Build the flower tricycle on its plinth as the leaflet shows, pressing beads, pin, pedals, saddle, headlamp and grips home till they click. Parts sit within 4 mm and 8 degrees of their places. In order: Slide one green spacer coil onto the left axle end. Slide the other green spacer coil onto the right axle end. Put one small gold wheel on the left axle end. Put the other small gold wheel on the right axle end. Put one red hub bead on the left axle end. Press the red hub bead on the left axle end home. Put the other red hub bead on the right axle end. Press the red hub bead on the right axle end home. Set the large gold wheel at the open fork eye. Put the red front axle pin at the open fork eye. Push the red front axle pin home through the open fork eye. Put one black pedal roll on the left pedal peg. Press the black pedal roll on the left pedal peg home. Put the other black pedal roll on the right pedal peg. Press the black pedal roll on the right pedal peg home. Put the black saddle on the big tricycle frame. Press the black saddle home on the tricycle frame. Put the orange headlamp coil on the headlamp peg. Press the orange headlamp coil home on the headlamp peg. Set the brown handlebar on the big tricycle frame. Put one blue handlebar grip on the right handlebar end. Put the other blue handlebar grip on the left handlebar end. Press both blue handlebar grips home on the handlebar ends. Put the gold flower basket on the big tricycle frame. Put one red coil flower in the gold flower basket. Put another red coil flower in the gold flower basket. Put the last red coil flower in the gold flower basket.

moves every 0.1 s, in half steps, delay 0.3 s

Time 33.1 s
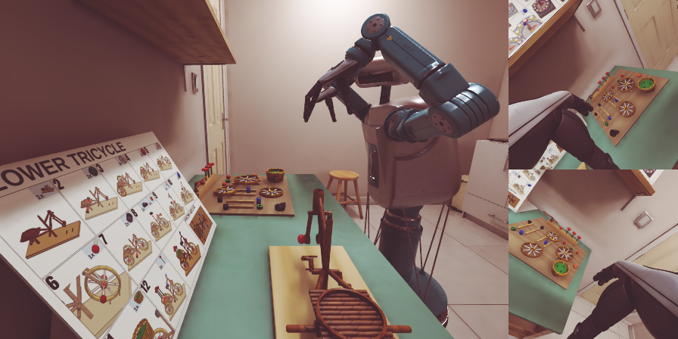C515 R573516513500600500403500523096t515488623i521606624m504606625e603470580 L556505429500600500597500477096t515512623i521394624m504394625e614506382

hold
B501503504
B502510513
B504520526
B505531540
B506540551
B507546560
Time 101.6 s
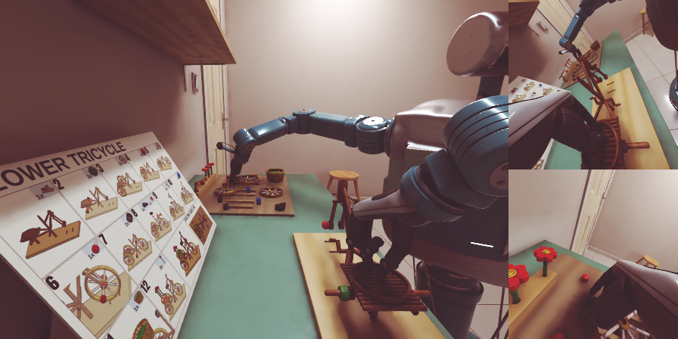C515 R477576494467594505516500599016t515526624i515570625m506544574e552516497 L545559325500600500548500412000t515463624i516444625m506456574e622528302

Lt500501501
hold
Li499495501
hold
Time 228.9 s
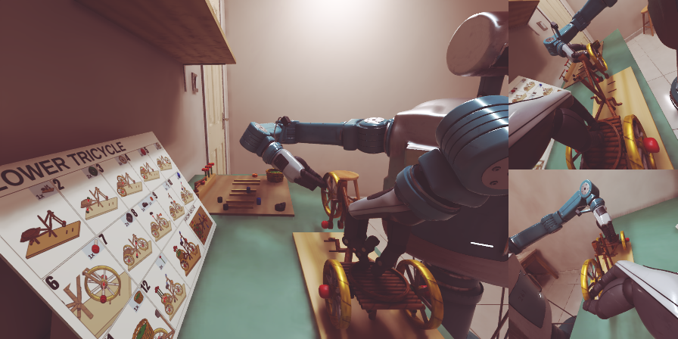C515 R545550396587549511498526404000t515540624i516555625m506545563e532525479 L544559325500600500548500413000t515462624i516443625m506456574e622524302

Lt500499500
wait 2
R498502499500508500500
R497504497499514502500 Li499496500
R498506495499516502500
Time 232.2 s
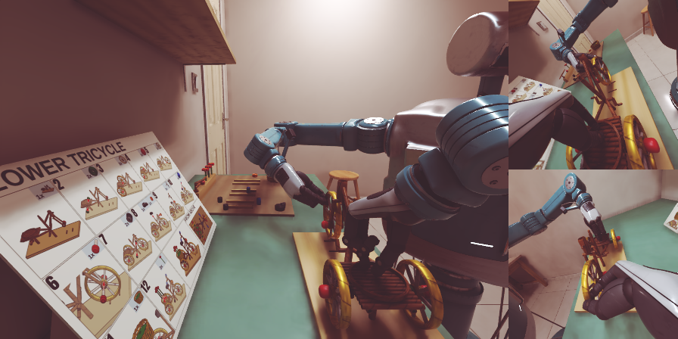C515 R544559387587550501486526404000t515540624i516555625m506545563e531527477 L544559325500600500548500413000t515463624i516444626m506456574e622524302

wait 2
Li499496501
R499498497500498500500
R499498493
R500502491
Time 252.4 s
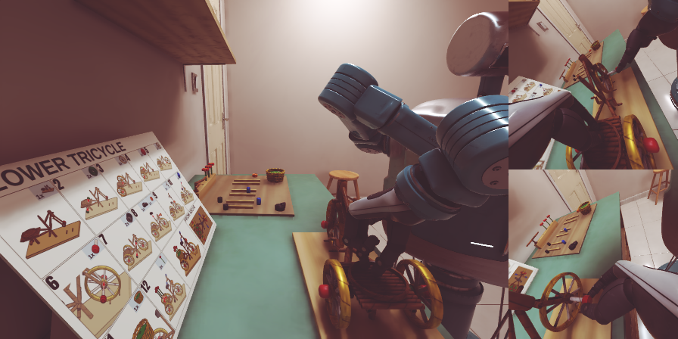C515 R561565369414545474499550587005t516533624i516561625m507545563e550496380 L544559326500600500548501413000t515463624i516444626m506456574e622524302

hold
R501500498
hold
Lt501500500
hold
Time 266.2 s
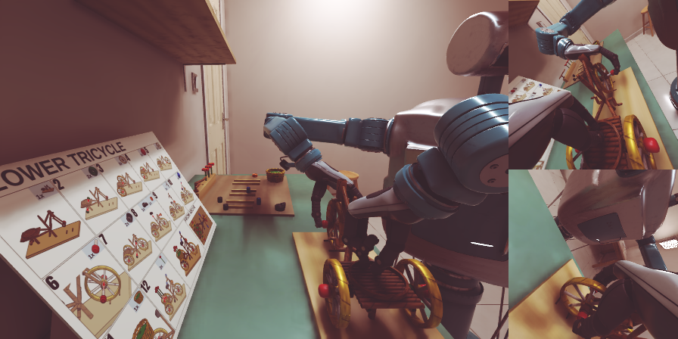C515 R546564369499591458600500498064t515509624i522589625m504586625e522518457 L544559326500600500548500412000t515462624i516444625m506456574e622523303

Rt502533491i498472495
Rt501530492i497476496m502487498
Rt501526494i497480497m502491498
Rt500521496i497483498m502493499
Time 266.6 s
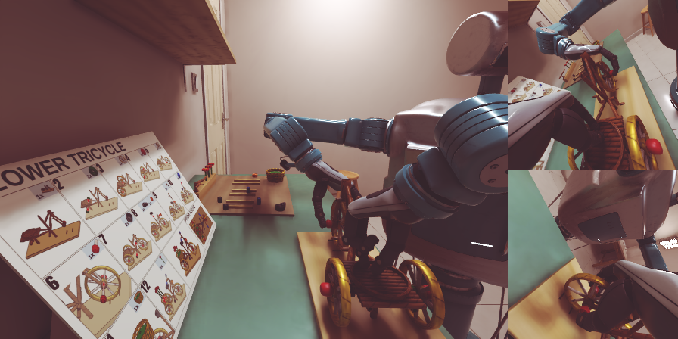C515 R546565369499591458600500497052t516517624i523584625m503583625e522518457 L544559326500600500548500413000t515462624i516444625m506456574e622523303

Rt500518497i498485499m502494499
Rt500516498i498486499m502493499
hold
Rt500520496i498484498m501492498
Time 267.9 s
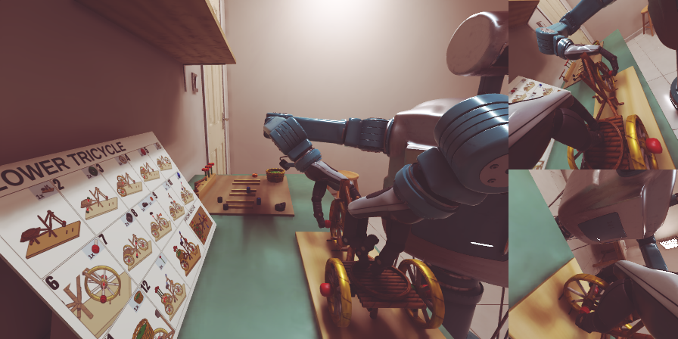C515 R546565370499591458600500497052t515515624i523583626m503582625e522518457 L544559326500600500548500413000t515462624i516443625m506456574e622523303

Rt501523496m502492499
Ri497483498 Li500500501
hold
hold
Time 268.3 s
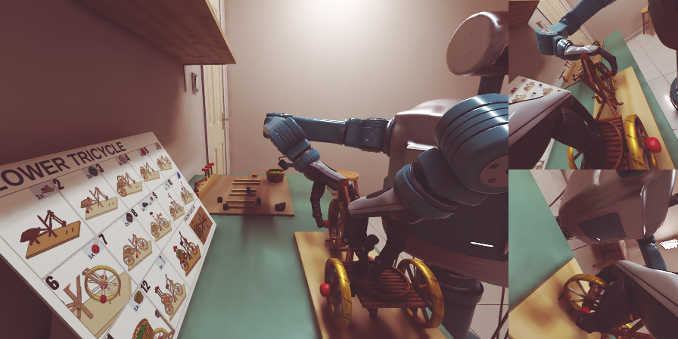C515 R545565370499591458600500498053t515515624i523584626m504582625e522518457 L544559326500600500548500413000t515462624i516443625m506456574e622523303

Li500500499
Rt501524495i497482497
Rm502491498
Rt501512498i498491499m501496499
Rt500500501i500500501m500500501
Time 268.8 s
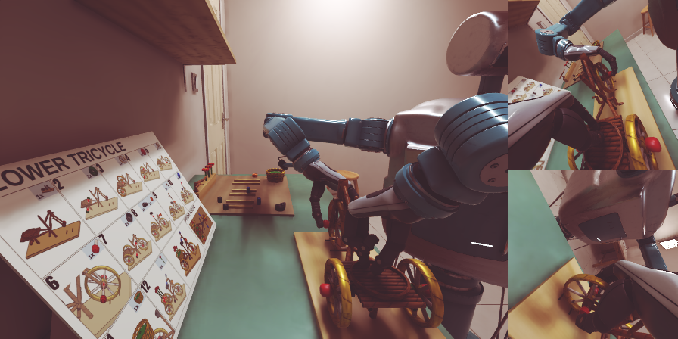C515 R545565370499591458600500498053t515515624i523584626m504582625e522518457 L544559326500600500548500413000t515462624i516444626m506456574e622523303

Rt500499500i500501500m500501500
Rt500499500i500501500m500502500
Rt500499500i499502500m500502500
Rt500498500i499502500m500503500
Rt500489500i499508500m501509500 Lt500501500
Rt500487499i498512499m501510499
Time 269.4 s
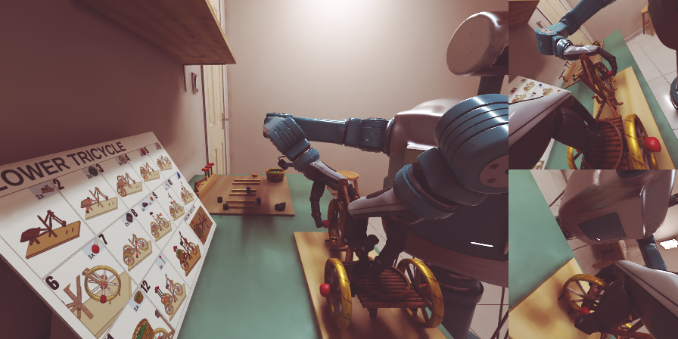C515 R545564370499591458600500498057t515513625i523586626m503584626e522518457 L544559326500600500548500413000t515462624i516444625m506456574e622523303

Rt500490500i499509500m500506500
Ri499502500m500502500 Li500499501
Rt500499500i500496500
hold
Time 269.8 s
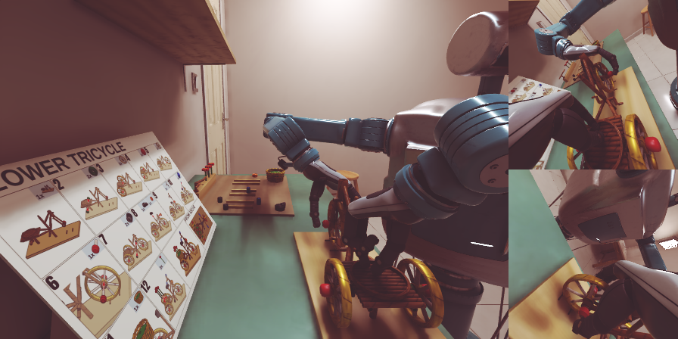C515 R545564370499591458600500498073t515504625i522594626m504592626e522518457 L544559326500600500548500413000t515463624i516444625m506456574e622523303

hold
R499498502
R499494502
R499488506 Li499499500
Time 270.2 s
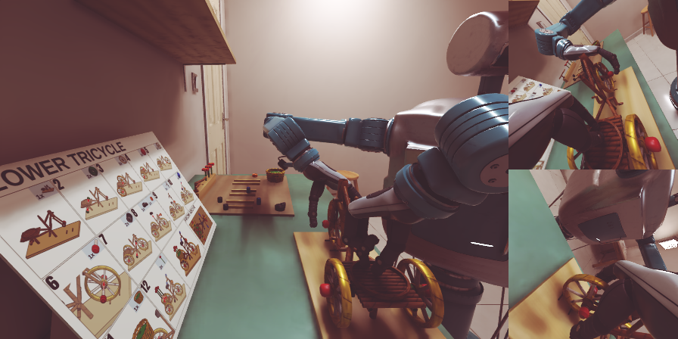C515 R545564370499591458600500498079t515500624i521594626m504594626e522518457 L544559326500600500548500413000t515463624i516444626m506456574e622523303

R499474513
R500456520
R501446527
R501442527
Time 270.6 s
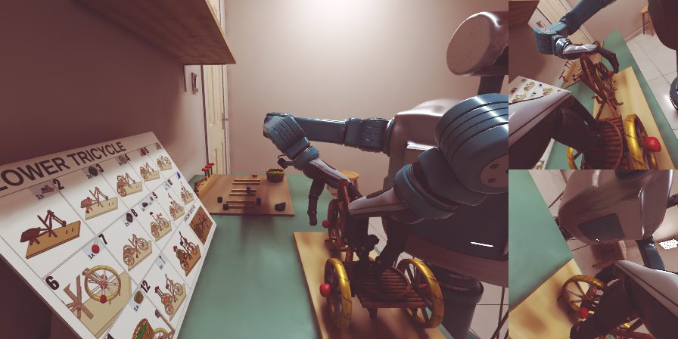C515 R545563370499591458600500498079t515500624i521593625m504594626e522518458 L544559326500600500548500413000t515463624i516444626m506456574e622523303

R500450524
R500464515
R500480509
hold
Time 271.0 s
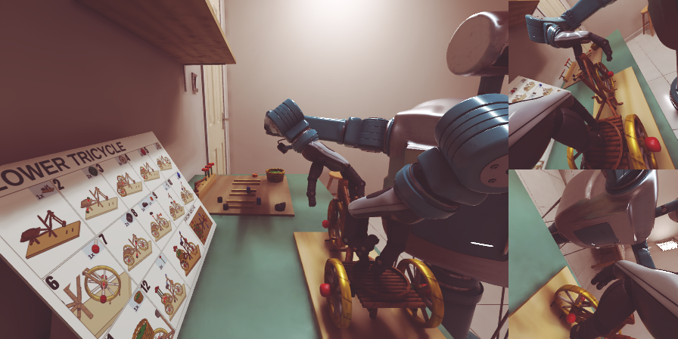C515 R545551376499590457600500497079t515500624i521593625m504594626e524516463 L544559326500600500548500413000t515463624i516444626m506456574e622523303

hold
hold
hold
hold
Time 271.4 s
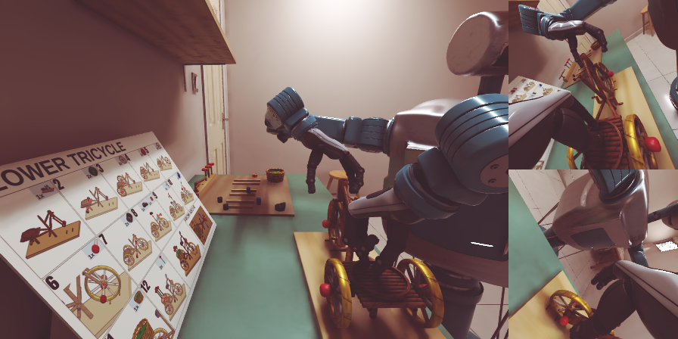C515 R545547378499591458600500497079t515500624i521593625m504594626e525516464 L544559326500600500548500413000t515463624i516444626m506456574e622523303

hold
hold
hold
Rt500499500i499502500m500494499
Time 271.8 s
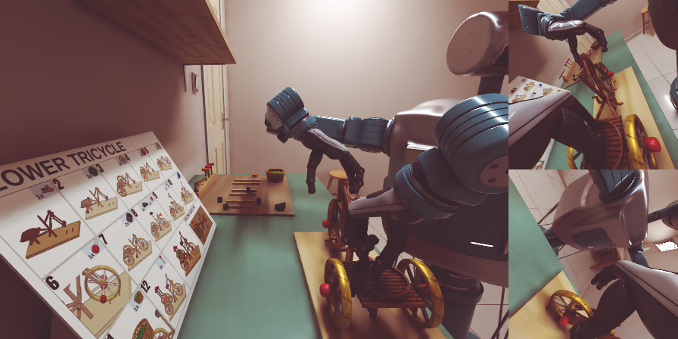C515 R545547377499591458600500498079t515500624i521593625m504594626e525516464 L544559326500600500548500413000t515463624i516444626m506456574e622523303

Rt500495500i497506500m500473491
Rt500491499i495510499m501458473 Li499498499
Rt500490499i495509499m502459460
Rt501492499i497506499m501476460
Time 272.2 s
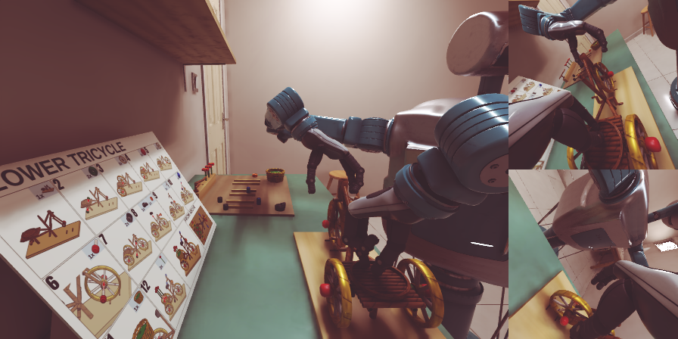C515 R545547377499591458600500498078t515500624i521594625m504593625e525516464 L544559326500600500548500413000t515463624i516444626m506456574e622523303

Rt500496499i498502499 Li500500501
Rm501498489 Li500501501
Rm501500496
hold
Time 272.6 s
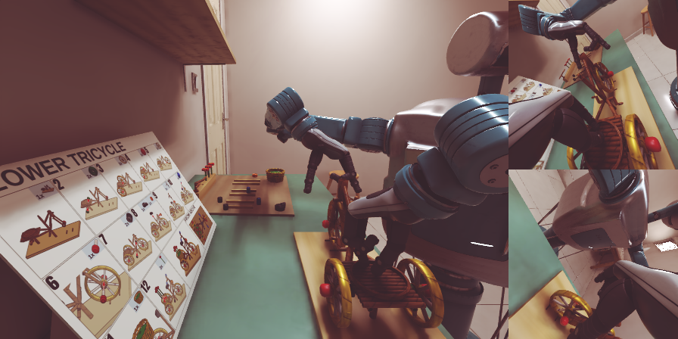C515 R545548377499591458600500498071t515489623i516605624m505545586e525516464 L544559326500600500548500413000t515463624i516443625m506456574e622523303

Rm500500499
hold
hold
hold
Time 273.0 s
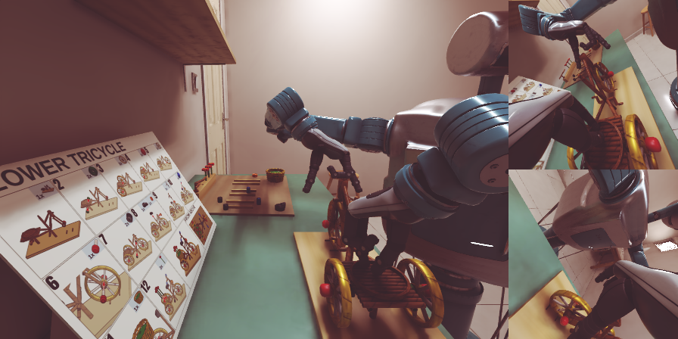C515 R545547377499591458600500498072t515488623i515606624m507544575e525516464 L544559326500600500548500413000t515463624i516444626m506456574e622523303

hold
hold
hold
hold
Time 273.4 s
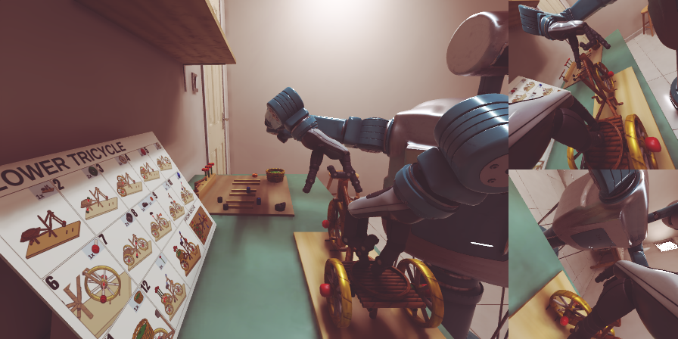C515 R545547377499591458600500498072t515488623i515606624m506543574e525516464 L544559326500600500548500413000t515463624i516444626m506456574e622523303

hold
hold
hold
hold
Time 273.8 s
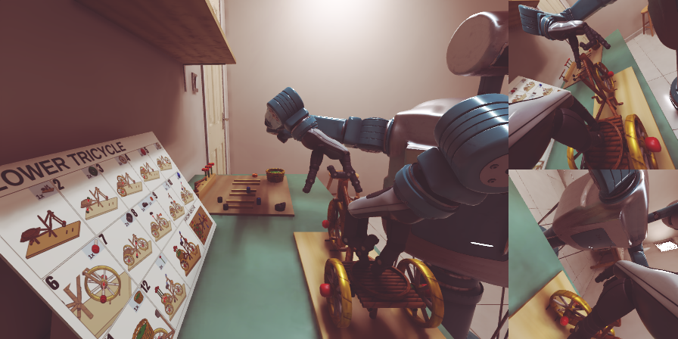C515 R545548377499591458600500498072t515488623i515606624m506543574e525516464 L544559326500600500548500413000t515463624i516444626m506456574e622523303

hold
hold
hold
hold
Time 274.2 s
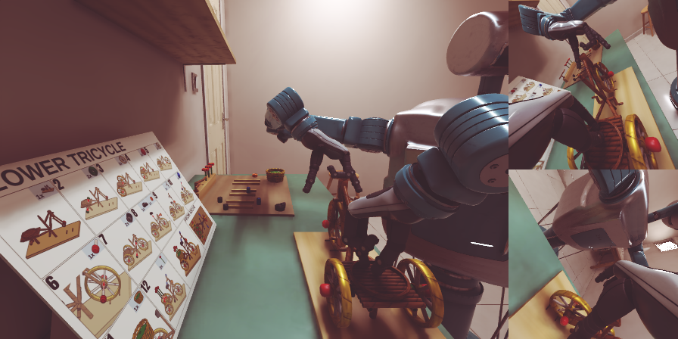C515 R545547377499591458600500498072t515488623i515606624m506543574e525516464 L544559326500600500548500413000t515463624i516444626m506456574e622523303

hold
hold
hold
hold
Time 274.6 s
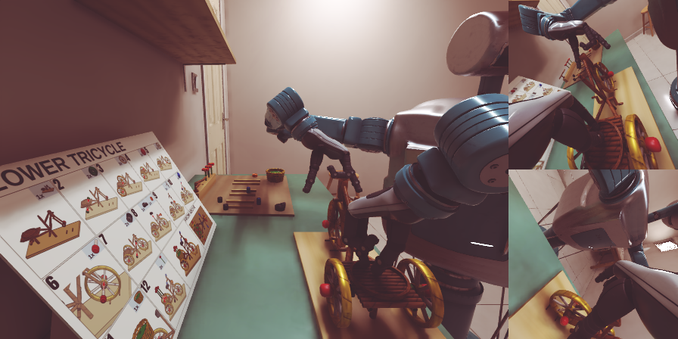C515 R545547377499591458600500498072t515488623i515606624m506543574e525516464 L544559326500600500548500413000t515463624i516444626m506456574e622523303

hold
hold
Li500501499
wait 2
Li500499500
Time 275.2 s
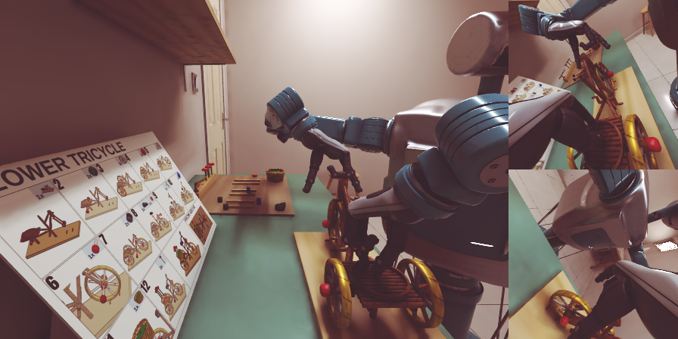C515 R545547377499591458600500498072t515488623i515606624m506543574e525516464 L544559326500600500548500413000t515463624i516444626m506456574e622523303

Li500499501
hold
hold
hold
hold
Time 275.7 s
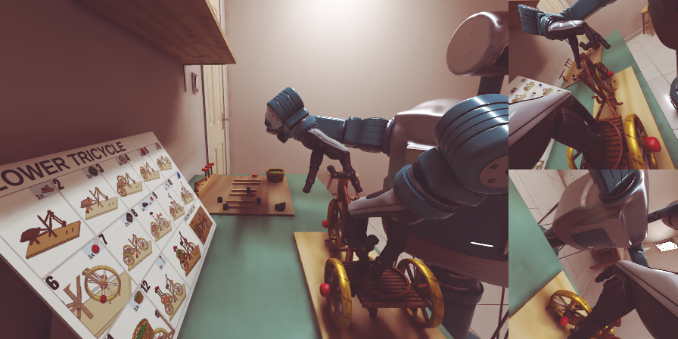C515 R545547377499591458600500498072t515488623i515606624m506543574e525516464 L544559326500600500548500413000t515463624i516444625m506456574e622523303

hold
Li499499500
hold
hold
hold
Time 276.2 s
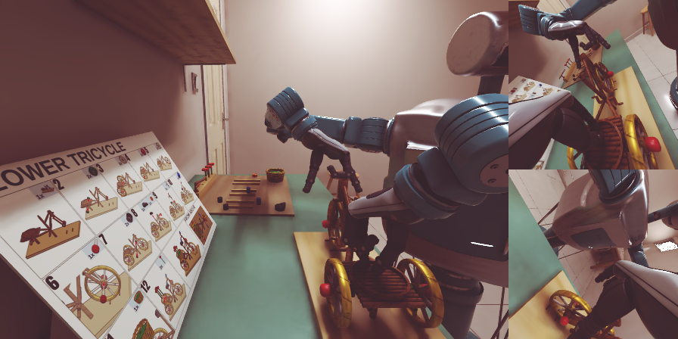C515 R545547377499591458600500498072t515488623i515606624m506543574e525516464 L544559326500600500548500413000t515463624i516444625m506456574e622523303

Li499498500
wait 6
Li500500501
R499494502t500508502i500489502
R499486506t500513502i500483502
R497476516499500502500t500514501i500484501
R493472530497502503500i500488500
R485478544494508504500i500489500
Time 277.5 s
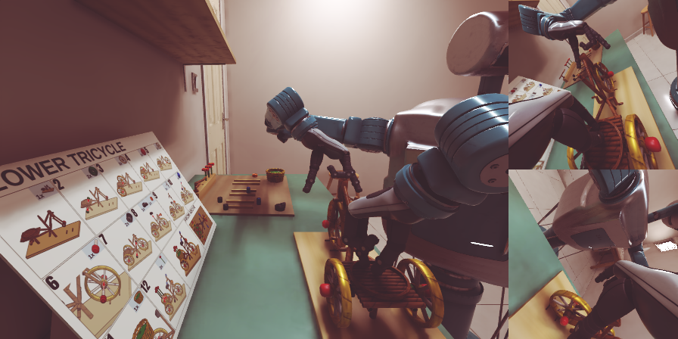C515 R545547378499591458600500498065t515491624i515599625m506543574e525515464 L544559326500600500548500413000t515463624i516444626m506456574e622523303

R474494556489514506500i500488500
R459512565484518506500t500501498i500488500
R443526566480520504500t500507500i500490500 Li500499499
R432530563479522503500t500511500i500495500
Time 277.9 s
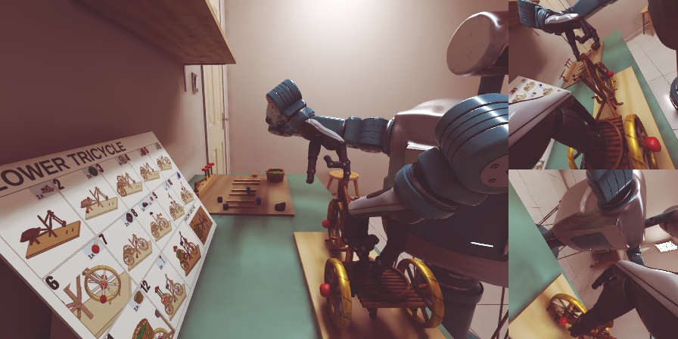C515 R543542383497589455600501495044t515505626i515584625m506543574e527516470 L544559326500600500548500413000t515463624i516444626m506456574e622523303

R421530556481522502500t500511500i500497500e550538554 Le498500499
R415530551485520500500t500510500
R410530547487518499500t500511500
R410532547491518500500t501507499i501490498m500500499
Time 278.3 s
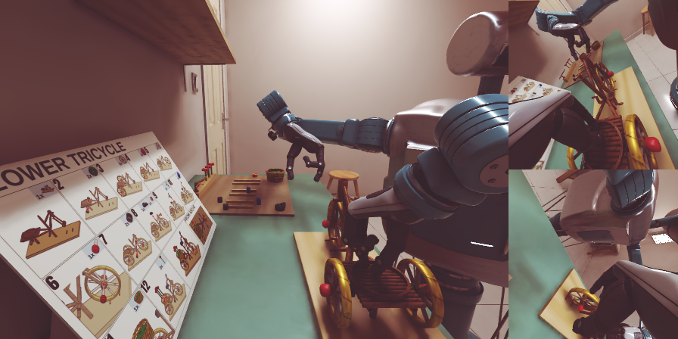C515 R530547398485581443598503478031t515512625i515571626m506543574e542526489 L544559326500600500548500413000t515463624i516443625m506456574e622523303

R411532545493518501500t500501500i500499500m500501500 Li500500501
R409530544493518501500t500502500i500498500m500501500
R409528544494520504500i499504501m500500501
R410526543496520505500
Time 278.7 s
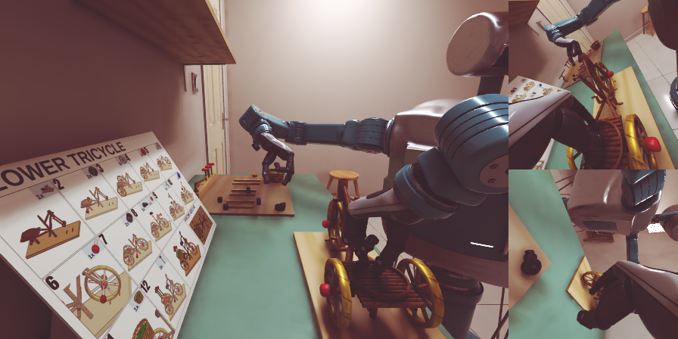C515 R513552407479576439594500467019t515522625i516569625m506543574e545528492 L544559326500600500548500413000t515463624i516443625m506456574e622523302

R410526543496522505500
R419528538497520503500i500501500
R436532530498516504500
R456530519500510504500 Li500500499
